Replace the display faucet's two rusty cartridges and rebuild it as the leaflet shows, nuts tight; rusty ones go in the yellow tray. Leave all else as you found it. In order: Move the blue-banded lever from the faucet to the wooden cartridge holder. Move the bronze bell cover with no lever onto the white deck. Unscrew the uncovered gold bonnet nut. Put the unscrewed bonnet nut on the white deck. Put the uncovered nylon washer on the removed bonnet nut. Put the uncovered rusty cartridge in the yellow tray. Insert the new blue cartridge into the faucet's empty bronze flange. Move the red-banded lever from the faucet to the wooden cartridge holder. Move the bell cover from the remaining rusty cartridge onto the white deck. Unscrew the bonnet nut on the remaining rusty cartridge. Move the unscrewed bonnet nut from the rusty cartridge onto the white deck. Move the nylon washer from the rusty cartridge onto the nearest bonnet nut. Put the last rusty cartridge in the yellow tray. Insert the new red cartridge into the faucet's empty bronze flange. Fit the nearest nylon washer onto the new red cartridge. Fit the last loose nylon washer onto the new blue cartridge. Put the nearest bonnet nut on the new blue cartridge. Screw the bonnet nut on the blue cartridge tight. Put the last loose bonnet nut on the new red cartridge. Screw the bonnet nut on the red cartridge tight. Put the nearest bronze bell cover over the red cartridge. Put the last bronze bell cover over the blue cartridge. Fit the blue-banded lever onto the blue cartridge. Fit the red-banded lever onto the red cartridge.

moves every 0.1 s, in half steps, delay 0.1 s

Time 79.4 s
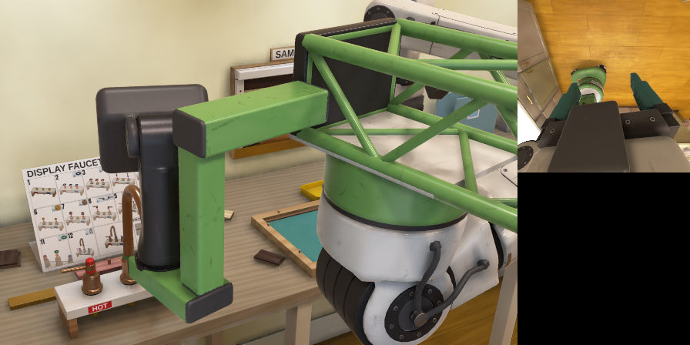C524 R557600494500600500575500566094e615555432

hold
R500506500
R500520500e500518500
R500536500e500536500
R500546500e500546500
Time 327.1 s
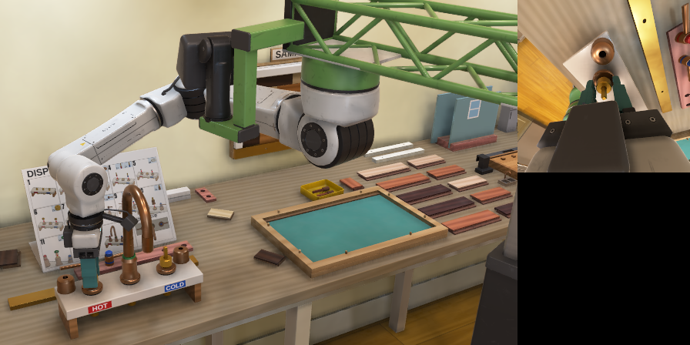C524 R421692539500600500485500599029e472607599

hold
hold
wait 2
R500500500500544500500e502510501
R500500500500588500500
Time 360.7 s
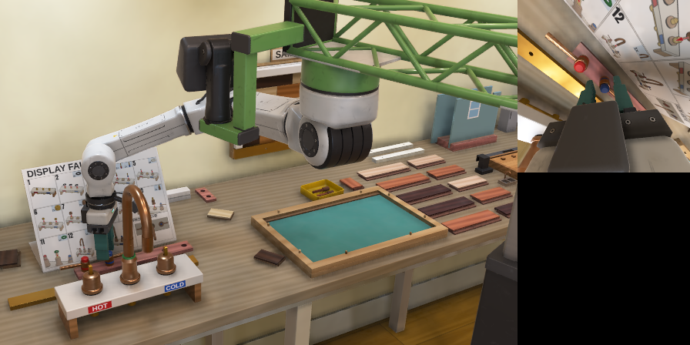C524 R417707589501600500504500600036e490621613

hold
R500500500
R500500500499500502468
hold
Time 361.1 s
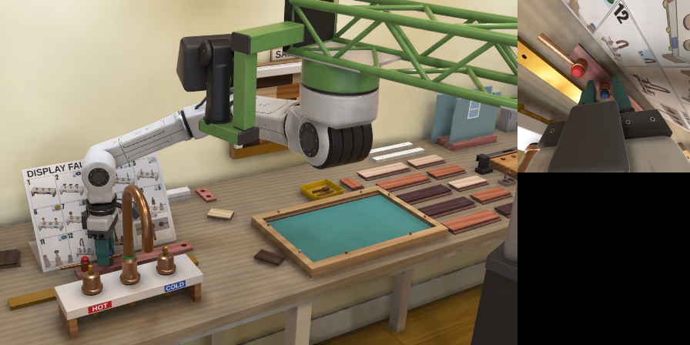C524 R417711589500600500503500600033e490622612

hold
hold
hold
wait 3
R501482498
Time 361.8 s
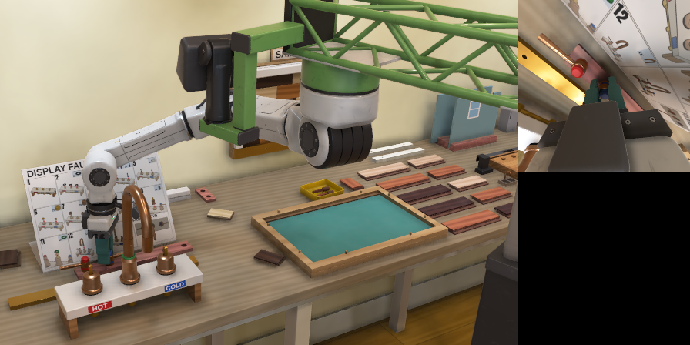C524 R417711589500600499503501600020e490623612

R501462498
R502432501
R502410501
R507394499
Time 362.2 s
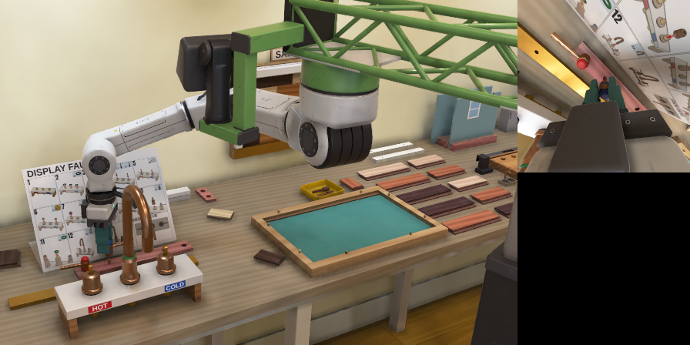C524 R417701589499600500503500600020e491618614

R519392493
R540402485
R560418475
R580448464
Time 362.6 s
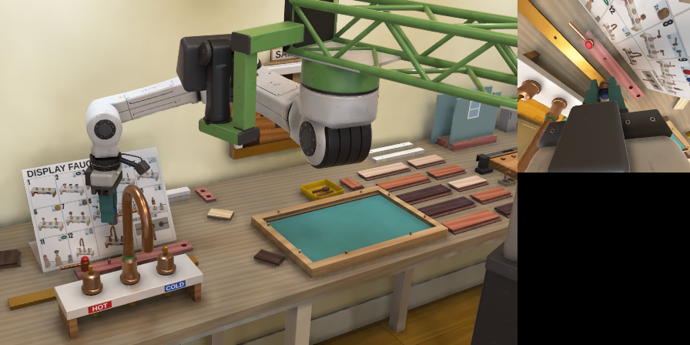C524 R423680587499600500503500600020e496605617

R593478455
R597496443
R592500430
R581500420
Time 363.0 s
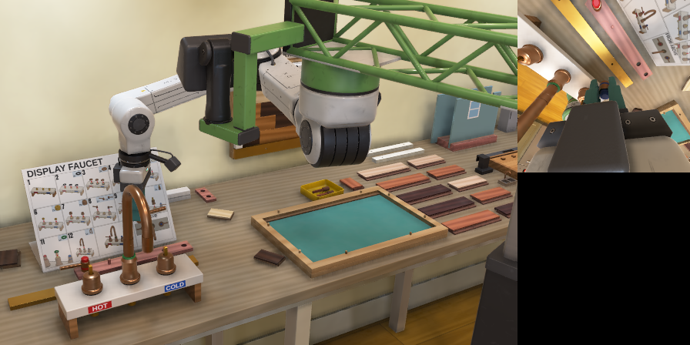C524 R441675577499600500504500600020e507598622

R571502418
R551510431
R531518451
R514520474
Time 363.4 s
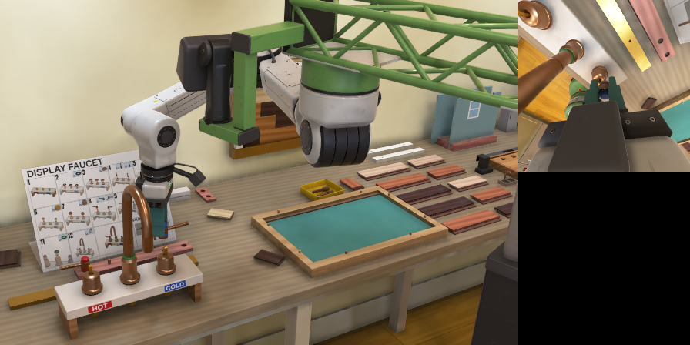C524 R454676563499600500504500600020e508596622

R504516491
R500510500
R500508500
R500508500
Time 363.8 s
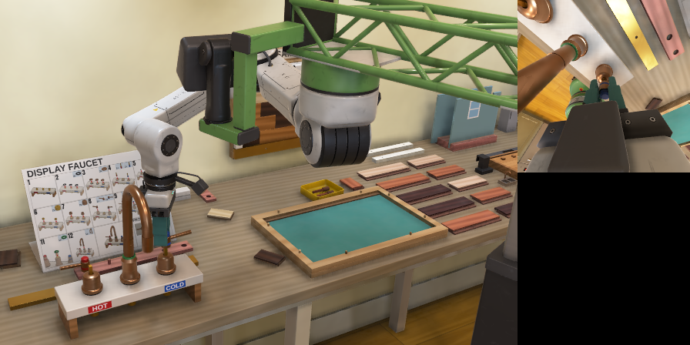C524 R456680560500600500504500600020e506598622

R500506500
R502506501
hold
hold
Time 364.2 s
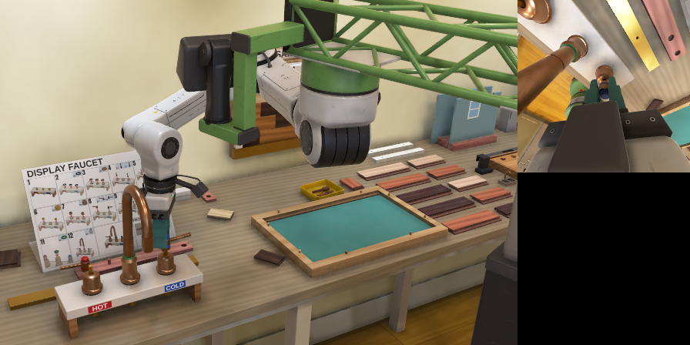C524 R455681560499600499504501600020e505599622

hold
R502510501
R502520501
R502522501
R502516501
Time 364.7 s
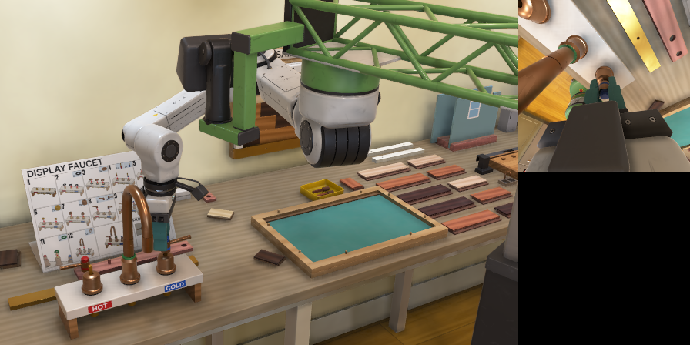C524 R455683560499600499504501600020e505601622

R502508501
R502504501
hold
hold
R502502501500500500510
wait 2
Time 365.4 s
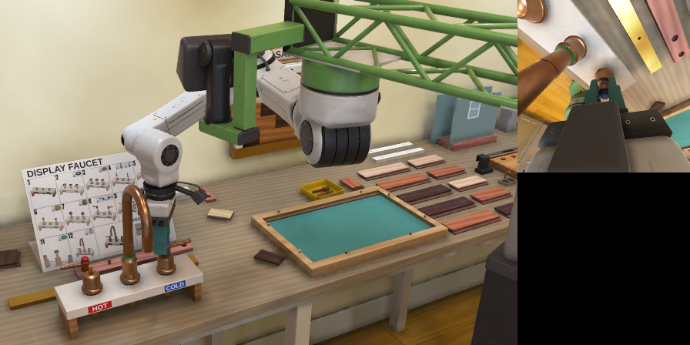C524 R455685560500600500504500600020e505602621

hold
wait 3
R500498500
hold
hold
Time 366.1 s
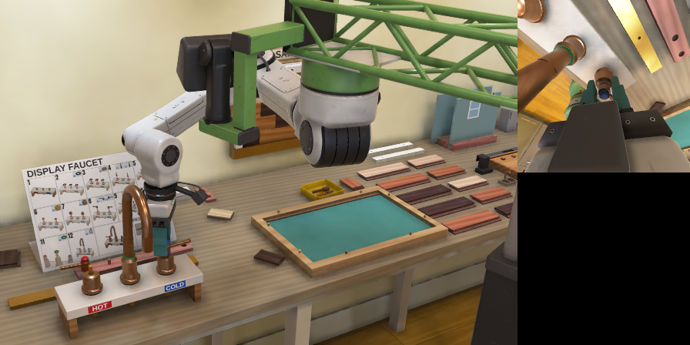C524 R456685560500600500504500600030e505602622

hold
R500490500
R500478500
R500466500
R499460502500502500505
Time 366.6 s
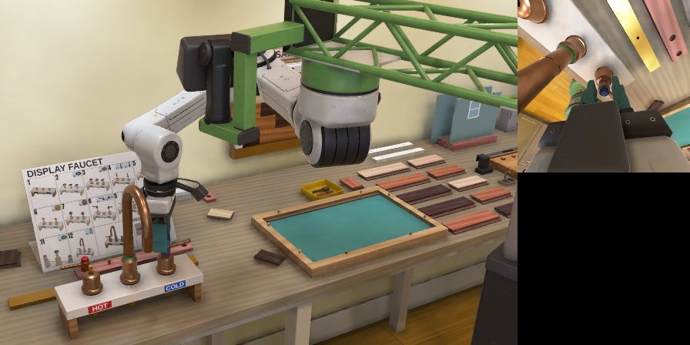C524 R455682560500600500504500600030e505600622

R492466512500514500500
R487476525501530498500
R477488536500536500500
R470496541500538500500
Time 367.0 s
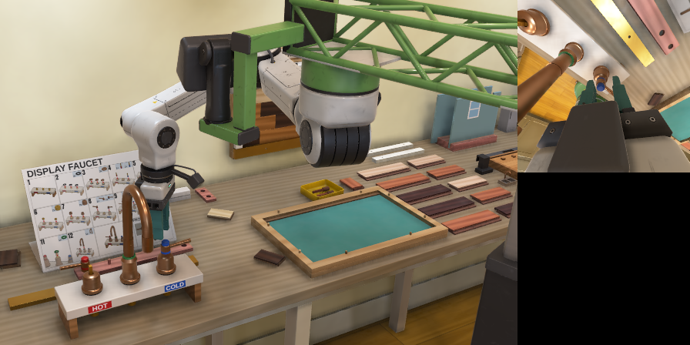C524 R453676563500600500517500598035e507596622

R466500541500538500500
R465500537500538500500
R464500534500538500500
R462500531500536500500
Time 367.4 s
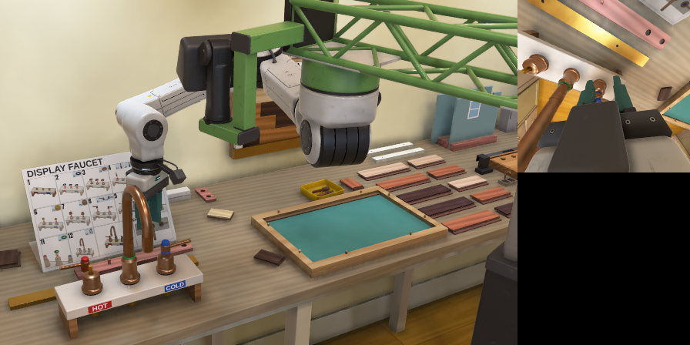C524 R446676572500600500544500590035e508596622

R459500527500536500500
R456498524500538500500
R454498523500538500500
R453500520502536501500
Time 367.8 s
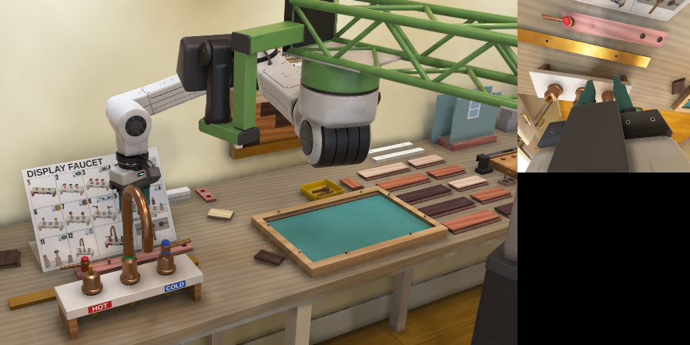C524 R437676577500600499567500574035e505597621

R450500517502536501500
R448500513500538500500
R448500512500538500500
R449502510499536502500
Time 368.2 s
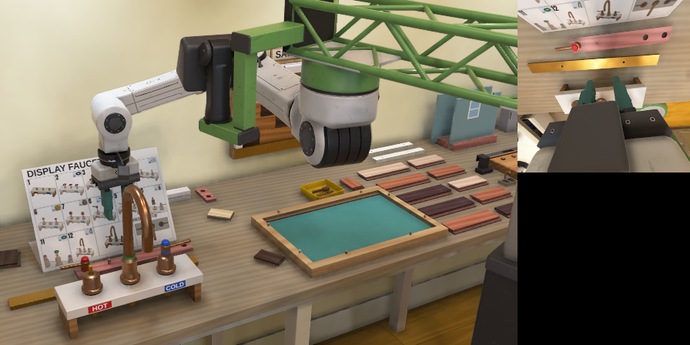C524 R427676581501600500584500554035e499598618

R451506506501536503500
R455510506502538501500
R461516504500538500500
R467520505500536500500
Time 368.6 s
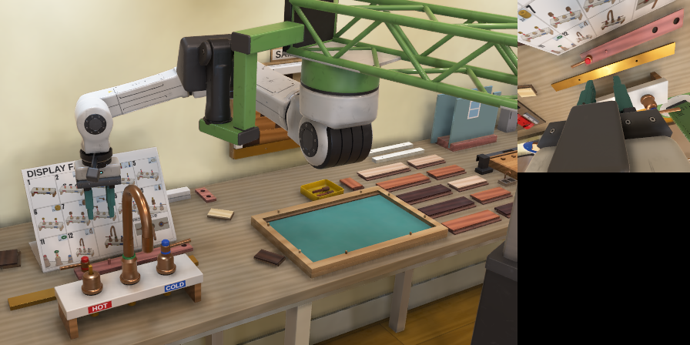C524 R417678582500600500596500529035e491600614

R472526505500536500500
R474530504500538500500
R479534503501538503500
R484536501501536503500
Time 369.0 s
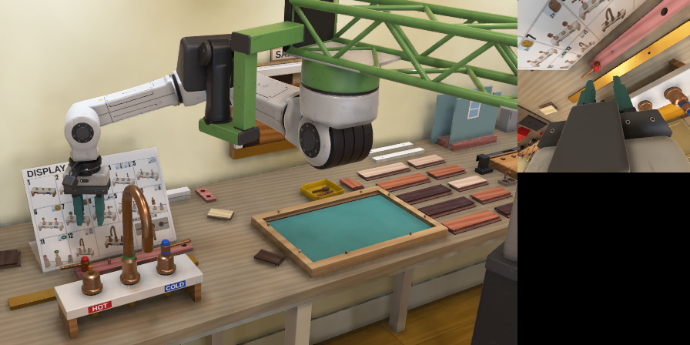C524 R410684583501600500600499501035e486604611

R488540501500536500500
R488544501500538500500
R490546502500538500500
R496548500500536500500
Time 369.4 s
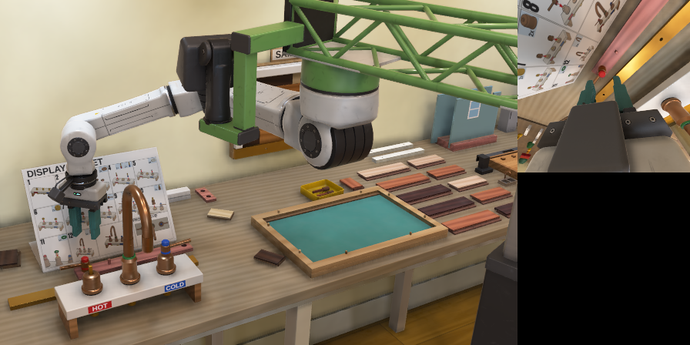C524 R408692584500600500597500474035e483609609

R498546499500532500500
R500538500500528500500
R499522502
R500508500502506501500
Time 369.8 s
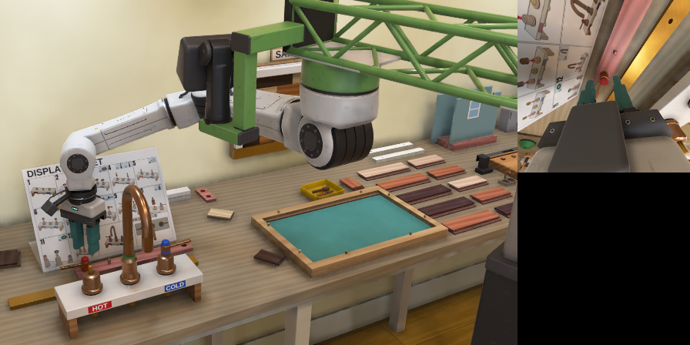C524 R407701584500600500589499455035e482615607

R500500500
hold
hold
hold
R500516500500500500497
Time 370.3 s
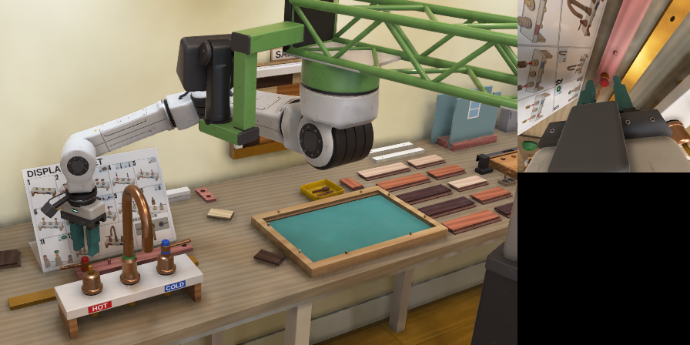C524 R407702584500600500588500453035e481616607

R500536500
R501544498
R501538498
R500522500
